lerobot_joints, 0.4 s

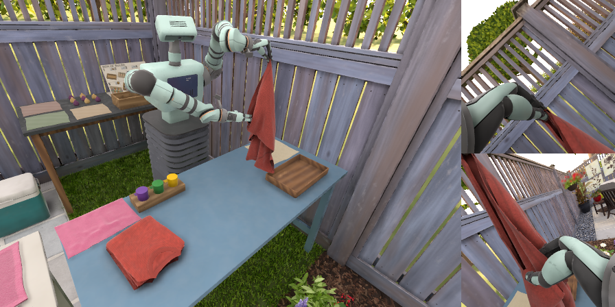R joints 105 43 -109 108 132 31 39, 482 102 353, -16 95 -25, 99 16 0, 20, tips 12 23 105, 18 56 105, 4 56 106. L joints 148 16 -140 57 158 -147 162, 530 157 612, 11 64 -76, -13 -75 -65, 0, tips 13 -35 106, 18 -43 106, 4 -40 106. Torso joints 287. Base. Camera 1176 -657 775, -61 59 -53, 67 74 4
{"right_j1.pos": 105.5, "right_j2.pos": 43.3, "right_j3.pos": -108.9, "right_j4.pos": 107.6, "right_j5.pos": 132.3, "right_j6.pos": 31.1, "right_j7.pos": 38.5, "right_grip.pos": 25, "right_thumb_x.pos": 12.2, "right_thumb_y.pos": 23.0, "right_thumb_z.pos": 104.6, "right_index_x.pos": 17.7, "right_index_y.pos": 55.7, "right_index_z.pos": 105.1, "right_middle_x.pos": 3.8, "right_middle_y.pos": 55.6, "right_middle_z.pos": 105.6, "left_j1.pos": 148.1, "left_j2.pos": 16.2, "left_j3.pos": -139.6, "left_j4.pos": 56.8, "left_j5.pos": 158.3, "left_j6.pos": -147.2, "left_j7.pos": 162.3, "left_grip.pos": 0, "left_thumb_x.pos": 13.1, "left_thumb_y.pos": -35.0, "left_thumb_z.pos": 105.7, "left_index_x.pos": 18.3, "left_index_y.pos": -43.5, "left_index_z.pos": 105.9, "left_middle_x.pos": 4.0, "left_middle_y.pos": -40.0, "left_middle_z.pos": 105.9, "t1.pos": 287.3, "forward.pos": 0.0, "left.pos": 0.0, "turn_left.pos": 0.0}

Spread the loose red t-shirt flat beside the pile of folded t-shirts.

{"right_j1.pos": 105.4, "right_j2.pos": 42.2, "right_j3.pos": -108.9, "right_j4.pos": 106.9, "right_j5.pos": 132.6, "right_j6.pos": 31.5, "right_j7.pos": 38.2, "right_grip.pos": 25, "right_thumb_x.pos": 12.4, "right_thumb_y.pos": 23.0, "right_thumb_z.pos": 104.6, "right_index_x.pos": 17.6, "right_index_y.pos": 55.8, "right_index_z.pos": 105.1, "right_middle_x.pos": 3.8, "right_middle_y.pos": 55.7, "right_middle_z.pos": 105.5, "left_j1.pos": 148.1, "left_j2.pos": 16.2, "left_j3.pos": -139.6, "left_j4.pos": 56.7, "left_j5.pos": 158.3, "left_j6.pos": -147.2, "left_j7.pos": 162.3, "left_grip.pos": 0, "left_thumb_x.pos": 16.7, "left_thumb_y.pos": -68.8, "left_thumb_z.pos": 89.2, "left_index_x.pos": 15.5, "left_index_y.pos": -22.6, "left_index_z.pos": 95.6, "left_middle_x.pos": 4.1, "left_middle_y.pos": -30.2, "left_middle_z.pos": 99.8, "t1.pos": 287.3, "forward.pos": 0.0, "left.pos": -0.1, "turn_left.pos": 0.0}
